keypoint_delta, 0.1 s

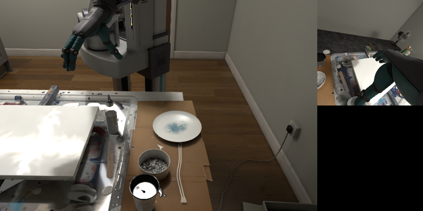R -158 269 569, 8 99 -15, -75 -4 -66, 93, tips 15 -22 117, 21 116 112, 4 118 115, -13 118 112, -29 112 90. Camera 556, 1 58 82, 100 -1 0

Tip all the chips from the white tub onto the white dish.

R524539492513497474508491480t500500499i500498502m500498502r500498502l500498501
